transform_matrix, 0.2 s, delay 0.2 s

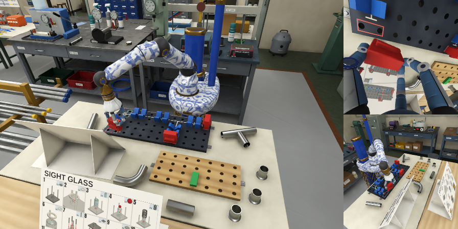R 542 -267 123, 2 19 -98, 24 95 19, 48, tips 0 -79 145, 8 5 147, -7 5 146. Base. Camera 1297 224 818, -77 -21 -60, -25 97 -1
matrix: -0.971 0.237 0.015 0.542 0.235 0.954 0.188 -0.267 0.030 0.186 -0.982 0.123; gripper: 0.048; thumb: 0.000 -0.079 0.145; index: 0.008 0.005 0.147; middle: -0.007 0.005 0.146
base: 0.000 0.000 0.000

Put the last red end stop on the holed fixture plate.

matrix: -0.999 0.027 -0.023 0.502 0.022 0.977 0.213 -0.316 0.028 0.212 -0.977 0.096; gripper: 0.033; thumb: 0.000 -0.065 0.150; index: 0.003 -0.006 0.142; middle: -0.001 -0.006 0.141
